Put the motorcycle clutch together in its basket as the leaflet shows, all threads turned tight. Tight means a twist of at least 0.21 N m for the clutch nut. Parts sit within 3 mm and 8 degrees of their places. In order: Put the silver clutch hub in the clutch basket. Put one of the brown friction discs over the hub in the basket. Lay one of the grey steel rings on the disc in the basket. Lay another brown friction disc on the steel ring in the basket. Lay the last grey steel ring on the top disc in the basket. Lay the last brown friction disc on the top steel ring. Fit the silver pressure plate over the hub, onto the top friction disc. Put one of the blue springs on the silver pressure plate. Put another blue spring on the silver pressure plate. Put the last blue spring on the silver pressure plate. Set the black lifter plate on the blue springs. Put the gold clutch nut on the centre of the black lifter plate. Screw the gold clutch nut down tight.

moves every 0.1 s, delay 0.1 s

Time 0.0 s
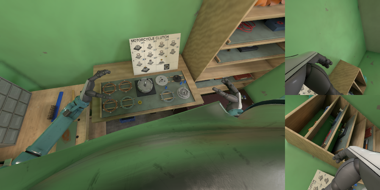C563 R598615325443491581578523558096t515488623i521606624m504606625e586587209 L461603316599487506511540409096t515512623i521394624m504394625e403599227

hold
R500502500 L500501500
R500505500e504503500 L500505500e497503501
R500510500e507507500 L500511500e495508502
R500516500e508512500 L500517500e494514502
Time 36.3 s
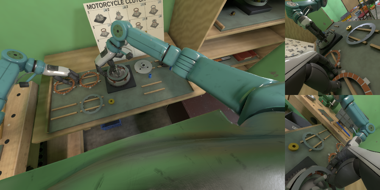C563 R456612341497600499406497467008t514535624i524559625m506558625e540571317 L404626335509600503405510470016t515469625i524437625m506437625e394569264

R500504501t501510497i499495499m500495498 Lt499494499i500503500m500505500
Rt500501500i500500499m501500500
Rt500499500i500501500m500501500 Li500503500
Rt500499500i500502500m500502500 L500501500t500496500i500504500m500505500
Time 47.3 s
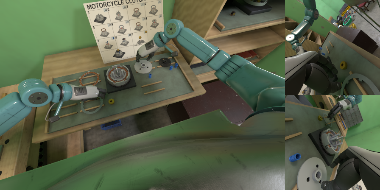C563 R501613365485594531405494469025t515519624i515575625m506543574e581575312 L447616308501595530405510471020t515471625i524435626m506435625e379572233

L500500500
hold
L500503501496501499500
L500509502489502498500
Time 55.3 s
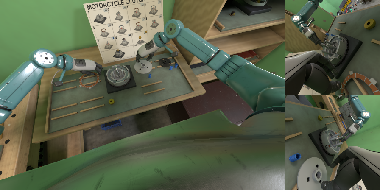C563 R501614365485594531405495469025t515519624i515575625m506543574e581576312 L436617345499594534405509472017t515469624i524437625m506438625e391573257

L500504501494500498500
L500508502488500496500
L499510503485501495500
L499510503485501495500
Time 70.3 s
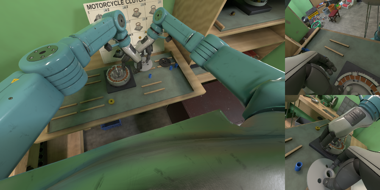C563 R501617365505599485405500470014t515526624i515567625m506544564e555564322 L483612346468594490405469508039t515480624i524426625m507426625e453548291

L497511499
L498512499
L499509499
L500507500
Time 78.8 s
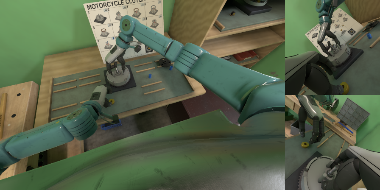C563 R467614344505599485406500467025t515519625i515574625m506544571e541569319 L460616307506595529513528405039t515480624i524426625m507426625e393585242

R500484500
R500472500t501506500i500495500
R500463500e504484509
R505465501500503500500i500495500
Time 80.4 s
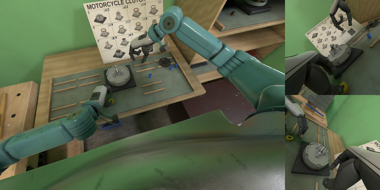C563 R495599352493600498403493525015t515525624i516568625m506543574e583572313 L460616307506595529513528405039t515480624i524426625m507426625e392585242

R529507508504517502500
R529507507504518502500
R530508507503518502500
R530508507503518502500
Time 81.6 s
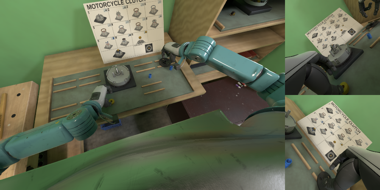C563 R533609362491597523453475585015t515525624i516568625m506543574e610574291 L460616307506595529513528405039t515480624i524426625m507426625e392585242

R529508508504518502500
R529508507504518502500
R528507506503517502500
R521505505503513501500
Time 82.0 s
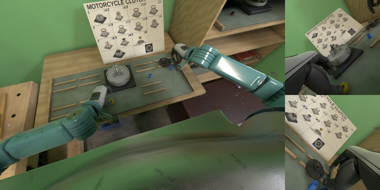C563 R546612366496595530477470592015t515525624i516568625m506543574e613576285 L460616307506595529513528405039t515480624i524426625m507426625e392585242

hold
hold
R500500500500500500500
hold
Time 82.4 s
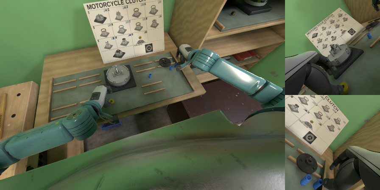C563 R551614367498594533488467594015t515525624i516568625m506543574e613578282 L460616307506595529513528405039t515480624i524426625m507426625e393585242

R500501500499500499500
R499503501496502493500
R498507502492503487500
R497508502490503484500
R497509502490503484500
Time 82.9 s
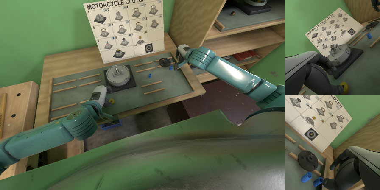C563 R551615367505595530487471595015t515525624i516568625m506543574e609579286 L460616307506595529513528405039t515480624i524426625m507426625e392585242

R498510501491503486500
R499511501493503489500
R500513501496502494500
R500514500
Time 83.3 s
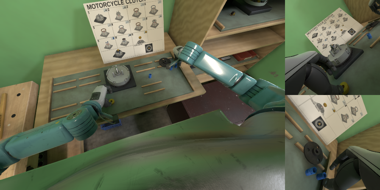C563 R551619367528595515487488599015t515525624i516568625m506543574e600583293 L460616307506595529513528405039t515480624i524426625m507426625e393585242

R500510499
hold
hold
hold
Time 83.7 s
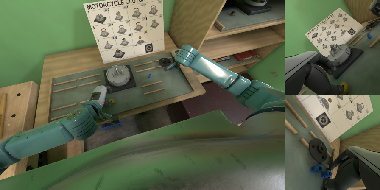C563 R551623367529595513488490599015t515525624i516568625m506543574e599584293 L460616307506595529513528405039t515480624i524426625m507426625e393585242

hold
hold
R500500501
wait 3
Rt500504500i500497500
hold
Ri500496500
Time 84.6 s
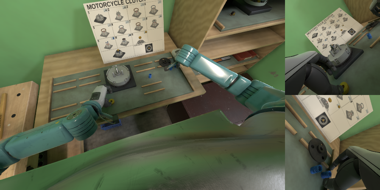C563 R551623367529595514488490599013t515527624i516567625m506543574e599584293 L460616307506595529513528405039t515480624i524426625m507426625e392585242

Rt500503500i500496500
hold
Rt500503500i500496500
Ri500496500
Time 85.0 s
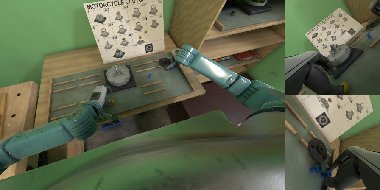C563 R551623367529595514488490599008t516530624i516563625m506543574e599584293 L460616307506595529513528405039t515480624i524426625m507426625e392585242

Rt500503500i500496500
Ri500496500
Rt500499500i500499500
Rt500503499i501496498m500500499
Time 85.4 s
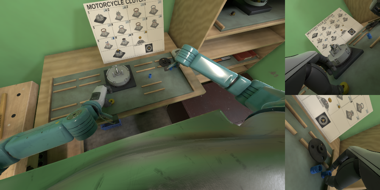C563 R551623367529595514488490599005t516532624i516560626m506543574e599584293 L460616307506595529513528405039t515480624i524426625m507426625e393585242

Rt500505499i501494498m500500497
R501497500t500507498
R501492500m500500497
R500487500m500500497
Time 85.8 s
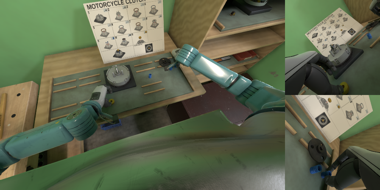C563 R551623367529595513488490599004t515532624i516558625m506544572e599584293 L460616307506595529513528405039t515480624i524426625m507426625e393585242

R500485500m500500497
R500488500t501505499m500500497
R500494500
Rm500500497
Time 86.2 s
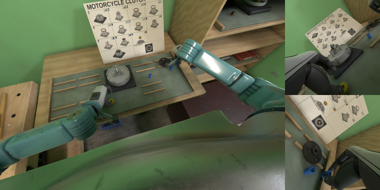C563 R552617367529595514488490599004t515533624i516559625m506544568e600582294 L460616307506595529513528405039t515480624i524426625m507426625e393585242

hold
hold
R488496496500495500500m500501498
R474491492500490500500
R463487488500485500500e491500509
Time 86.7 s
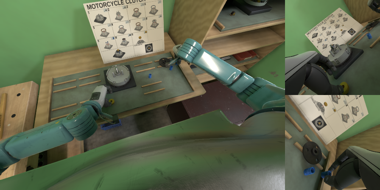C563 R550616367529595514486490598004t516532624i516559625m506544566e599583294 L460616307506595529513528405039t515480624i524426625m507426625e392585242

R458486486500483500500e489500511
R455485485500482500500e485501511
R454484484500482500500e482502512
R454483484500482500500
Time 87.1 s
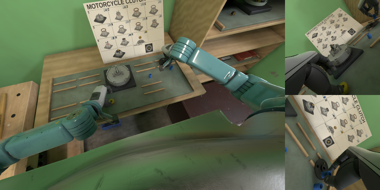C563 R533611361525595521463490592004t516532624i516559625m506545565e594583298 L460616307506595529513528405039t515480624i524426625m507426625e392585242

R454484485499481500500
R455484486499481500500
R455485485500482501500
R455485484500482501500
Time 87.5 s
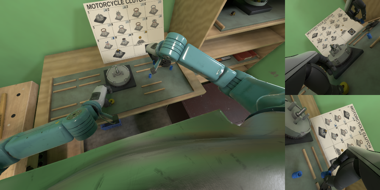C563 R513604355519595526440490579004t516532624i516559625m506545565e585583304 L460616307506595529513528405039t515480624i524426625m507426625e393585242

R454485485499482500500
R454486486500482500500
R454489485500482500500
R455492485500481501500
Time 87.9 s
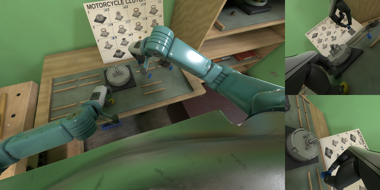C563 R494598349512595530421490561004t516532624i516559625m506545565e573583309 L460616307506595529513528405039t515480624i524426625m507426625e393585242

R455496486499481501500
R456499486499482500500
R457500486500483500500
R463501488500485501500
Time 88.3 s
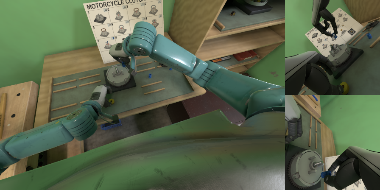C563 R475596343504595531408491538004t516532624i516559625m506545565e561581312 L460616307506595529513528405039t515480624i524426625m507426625e393585242

R472504491500488501500
R485511495500493501500
R494516498
R500513500500500500500
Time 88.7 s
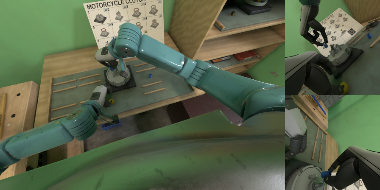C563 R462597339497595532403490522004t516532624i516559625m506545565e554581313 L460616307506595529513528405039t515480624i524426625m507426625e393585242

hold
hold
hold
R500503500499500500500
R499507500497500499500
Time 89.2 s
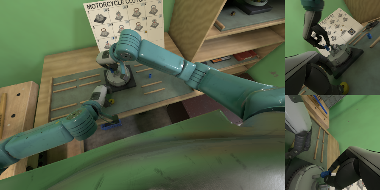C563 R462601339497595532403490522004t516532624i516559625m506545565e554582312 L460616307506595529513528405039t515480624i524426625m507426625e393585242

R499510500
R500512500
R500514500e505503497
R500515501
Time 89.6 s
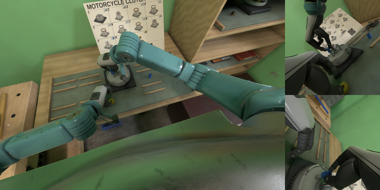C563 R462604339498596529403492522004t516532624i516559625m506545565e554583311 L460616307506595529513528405039t515480624i524426625m507426625e393585242

R500513501
R500510500
R500506499
hold
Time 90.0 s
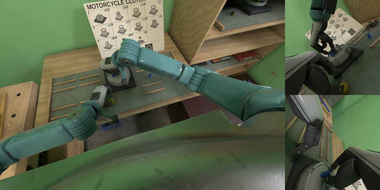C563 R462610339498596529403492522004t516532624i516559625m506545565e555584310 L460616307506595529513528405039t515480624i524426625m507426625e393585242

R500500500
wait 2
Rt500503499i500498499
Rt499500500i500499500
Rt500499500i500501500
Rt500498500i500502500
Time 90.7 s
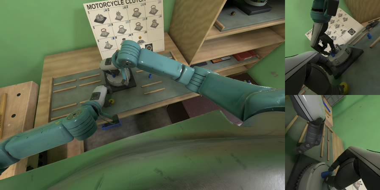C563 R462611339498596529403492522005t515532624i516559625m506545565e555585310 L460616307506595529513528405039t515480624i524426625m507426625e392585242

Rt501498500i500502500
Rt501497500i500503500
Rt500497500i499505500m500500502
Ri499505500m500501503
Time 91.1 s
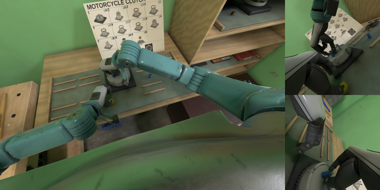C563 R462611339498596529403492522009t516529624i516562625m506545565e555585310 L460616307506595529513528405039t515480624i524426625m507426625e392585242

Rm500499506
hold
R501494500t500498500i500502500m500499503
R501484500i500502500m500500502
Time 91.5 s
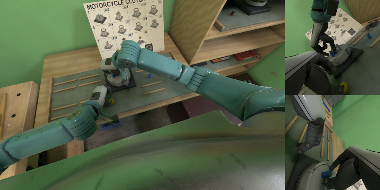C563 R462611339498596529403492522012t515528624i515566625m507544570e555585310 L460616307506595529513528405039t515480624i524426625m507426625e392585242

R501474501m500500502
R502469500m500500502
R508473502500505502500m500500502
R517485505500511504500
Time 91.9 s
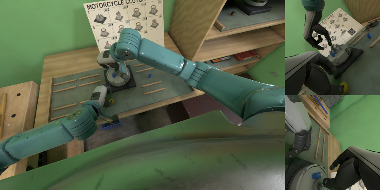C563 R463600339498596530403491522015t515526624i515568625m507544572e554581312 L460616307506595529513528405039t515480624i524426625m507426625e393585242

R524495507500516505500m500500502
R527500508500518506500
R527501508499518506500
R528503508499518506500
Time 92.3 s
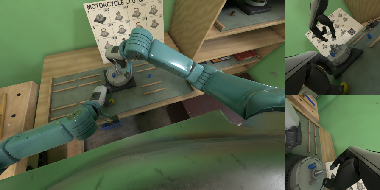C563 R473598342497595530412484544015t515526624i515568625m507544574e560584311 L460616307506595529513528405039t515480624i524426625m507426625e392585242

R528504508500518506500
R527505508500518505500
R527505508500518505500
R527507507500518505500
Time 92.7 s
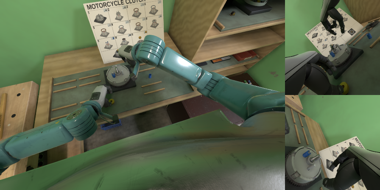C563 R484599345497595530428477565015t515526624i515568625m507544574e568588305 L460616307506595529513528405039t515480624i524426625m507426625e392585242

R528507508500518506500
R527507508499517506500e516506488
R528507508499517506500
R527508508500518505500
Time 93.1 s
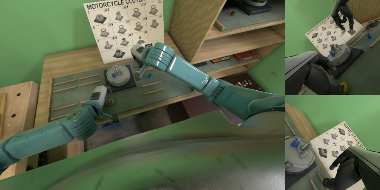C563 R496602349496595530449473581015t515526624i515568625m507544574e575592300 L460616307506595529513528405039t515480624i524426625m507426625e392585242

R527507508500518505500
R527507508500518506500
R528507508500518506500
R528507508500518505500
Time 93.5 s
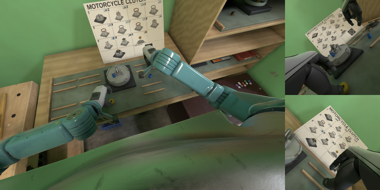C563 R506604352496595530471470591015t515526624i515568625m507544574e580595294 L460616307506595529513528405039t515480624i524426625m507426625e393585242

R528507508499518505500
R527507507499518506500e507503490
R527507507500518506500
R528507508500518505500
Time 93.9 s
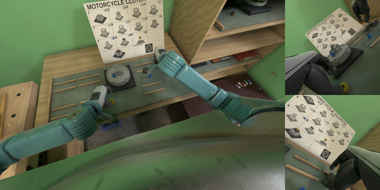C563 R519608355495595531501469595015t515526624i515568625m507544574e583597289 L460616307506595529513528405039t515480624i524426625m507426625e393585242

R527508508500518505500
R527508508499518506500
R527507508500517506500
R528507508500517505500
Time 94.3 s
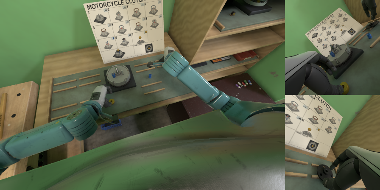C563 R531611359495595531528471592015t515526624i515568625m507544574e584598284 L460616307506595529513528405039t515480624i524426625m507426625e393585242

R528507508500518505500e501502496
R526506507499518506500
R520505506500513504500
R509502503500506502500
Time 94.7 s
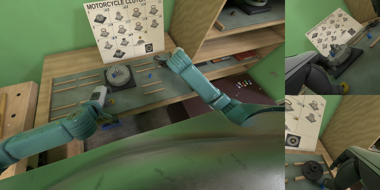C563 R541613362495595532550475583015t515526624i515568625m507544574e584599282 L460616307506595529513528405039t515480624i524426625m507426625e393585242

hold
R500500500
hold
R500501500499500499500
R499502501495501495500
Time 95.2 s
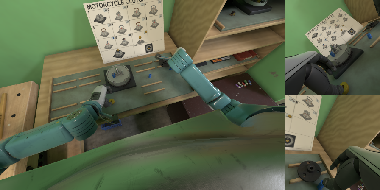C563 R543614363495595532555476580015t515526624i515568625m507544574e584600282 L460616307506595529513528405039t515480624i524426625m507426625e392585242

R498503502490502491500
R498504502488502489500
R498505502487502489500
R499505502487502489500
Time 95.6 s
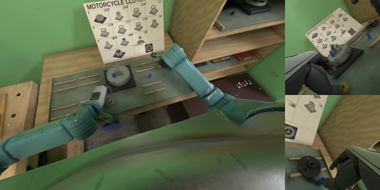C563 R543616363508598518554480582015t515526624i515568625m507544574e579599287 L460616307506595529513528405039t515480624i524426625m507426625e393585242

R498505502487502488500
R498505502487502488500
R498505502488502489500
R499507501490501492500
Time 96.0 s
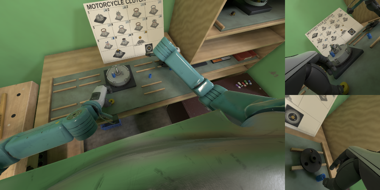C563 R543618363525597500554486583015t515526624i515568625m507544574e571596295 L460616307506595529513528405039t515480624i524426625m507426625e393585242

R500509501494501495500
R500511500497501497500
R500513500499500499500
R500509500
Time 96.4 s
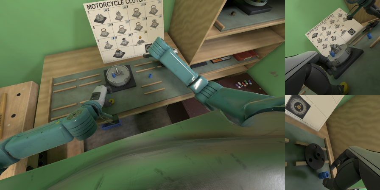C563 R543621363532594492554489583015t515526624i515568625m507544574e567595298 L460616307506595529513528405039t515480624i524426625m507426625e393585242

hold
R500500500
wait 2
Rt500504500i500495500
hold
Ri500495500
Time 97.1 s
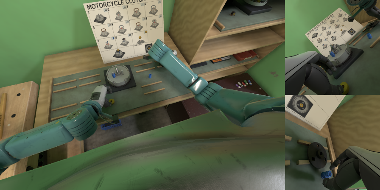C563 R543623363532594492554489584014t515526624i515568625m507544574e567595297 L460616307506595529513528405039t515480624i524426625m507426625e393585242

Rt500503500i501495500
Rt500503500i501495500
Ri501495500
Rt499503500i500495500
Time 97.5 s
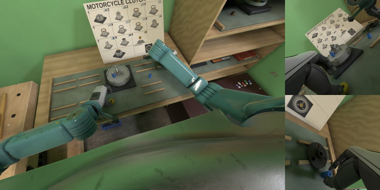C563 R543623363532594492554489584007t516531624i516561626m507544574e567595297 L460616307506595529513528405039t515480624i524426625m507426625e392585242

Rt500499500i500499499
Rt500503499i500496498m500500499
Rt501506498i501494497m500500497
R500497500
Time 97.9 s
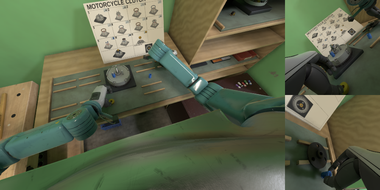C563 R543623363532594492554489584005t515531624i516559625m507544574e567595297 L460616307506595529513528405039t515480624i524426625m507426625e392585242

R500492500i501495499m500500497e502496504
R500488500m500500497e501496505
R500486501m500500497e493501500
R500488500m500500497e488505496
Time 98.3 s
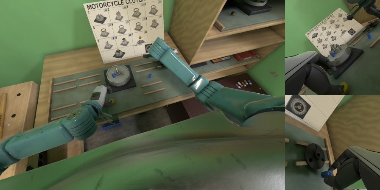C563 R543620363532595492554489584004t516532624i516558625m507544571e568594299 L460616307506595529513528405039t515480624i524426625m507426625e392585242

Re492504496
Rm500500497
hold
hold
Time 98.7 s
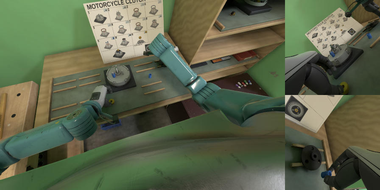C563 R543617363532595492554490584004t516532624i516558625m507544567e565596297 L460616307506595529513528405039t515480624i524426625m507426625e392585242

R489496498500493500500m500500498
R479491496500486500500
R474489495500482500500
R473490495500481500500
